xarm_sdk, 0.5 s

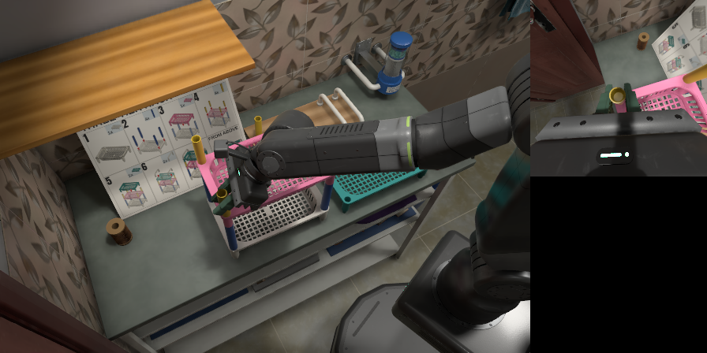R 544 285 283, 37 51 -78, 81 -59 0, 19. Camera 189 515 1000, 38 -40 -83, -74 -67 -2
arm.set_servo_cartesian([543.6, 284.8, 282.8, -180.0, -39.2, 53.9])
arm.set_gripper_position(148)

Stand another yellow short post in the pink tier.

arm.set_servo_cartesian([543.2, 284.9, 282.9, -180.0, -39.1, 53.9])
arm.set_gripper_position(318)
